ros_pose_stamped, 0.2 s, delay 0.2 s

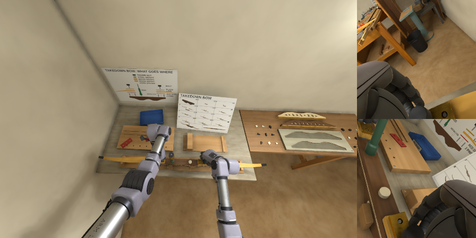R 440 -174 116, 0 0 -100, 79 61 0, 28, tips 15 25 124, 22 68 126, 5 68 125, -11 40 66, -27 37 59. L 455 136 116, 0 0 -100, 99 16 0, 28, tips 15 -24 124, 22 -68 125, 5 -68 125, -11 -40 66, -27 -38 59. Base. Head 0 58. Camera 229 0 968, 53 0 -85, 0 -100 0
right_pose: {position: {x: 0.4404, y: -0.1741, z: 0.1159}, orientation: {x: -0.440, y: -0.898, z: 0.000, w: 0.002}}
right_gripper: {position: 0.0280}
right_thumb: {thumb_x: 0.0152, thumb_y: 0.0250, thumb_z: 0.1244}
right_index: {index_x: 0.0224, index_y: 0.0681, index_z: 0.1255}
right_middle: {middle_x: 0.0050, middle_y: 0.0679, middle_z: 0.1248}
right_ring: {ring_x: -0.0113, ring_y: 0.0397, ring_z: 0.0658}
right_little: {little_x: -0.0270, little_y: 0.0375, little_z: 0.0592}
left_pose: {position: {x: 0.4547, y: 0.1355, z: 0.1163}, orientation: {x: 0.648, y: 0.762, z: -0.001, w: 0.002}}
left_gripper: {position: 0.0283}
left_thumb: {thumb_x: 0.0147, thumb_y: -0.0244, thumb_z: 0.1240}
left_index: {index_x: 0.0223, index_y: -0.0678, index_z: 0.1254}
left_middle: {middle_x: 0.0050, middle_y: -0.0676, middle_z: 0.1249}
left_ring: {ring_x: -0.0113, ring_y: -0.0402, ring_z: 0.0660}
left_little: {little_x: -0.0271, little_y: -0.0378, little_z: 0.0593}
base: {forward: 0.0000, left: 0.0000, turn_left: 0.000}
head: {pan: 0.000, tilt: 1.011}

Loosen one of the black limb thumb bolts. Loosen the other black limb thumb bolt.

right_pose: {position: {x: 0.4402, y: -0.1739, z: 0.1153}, orientation: {x: -0.158, y: -0.987, z: 0.001, w: 0.000}}
right_gripper: {position: 0.0082}
right_thumb: {thumb_x: 0.0192, thumb_y: 0.0631, thumb_z: 0.1071}
right_index: {index_x: 0.0203, index_y: 0.0472, index_z: 0.1181}
right_middle: {middle_x: 0.0050, middle_y: 0.0506, middle_z: 0.1173}
right_ring: {ring_x: -0.0114, ring_y: 0.0403, ring_z: 0.0616}
right_little: {little_x: -0.0270, little_y: 0.0375, little_z: 0.0562}
left_pose: {position: {x: 0.4547, y: 0.1360, z: 0.1160}, orientation: {x: 0.396, y: 0.918, z: 0.001, w: 0.001}}
left_gripper: {position: 0.0089}
left_thumb: {thumb_x: 0.0166, thumb_y: -0.0475, thumb_z: 0.1177}
left_index: {index_x: 0.0213, index_y: -0.0549, index_z: 0.1215}
left_middle: {middle_x: 0.0050, middle_y: -0.0582, middle_z: 0.1215}
left_ring: {ring_x: -0.0113, ring_y: -0.0402, ring_z: 0.0631}
left_little: {little_x: -0.0271, little_y: -0.0378, little_z: 0.0563}
base: {forward: -0.0001, left: -0.0001, turn_left: 0.000}
